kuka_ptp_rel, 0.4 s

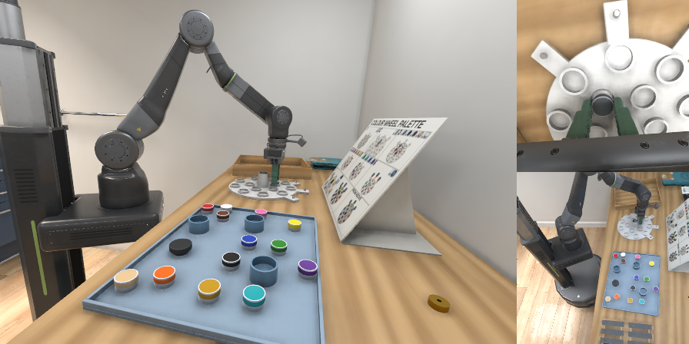R joints 2 39 85 0 55 30, 564 -80 32, 0 0 -100, -53 -85 0, 29. Torso joints 355. Camera 227 -847 249, 32 92 -22, 95 -32 5

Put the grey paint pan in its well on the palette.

PTP_REL {A1 0.08, A2 0.05, A3 -0.05, A4 0.12, A5 0.03, A6 -0.18}
GRIP(43.7)
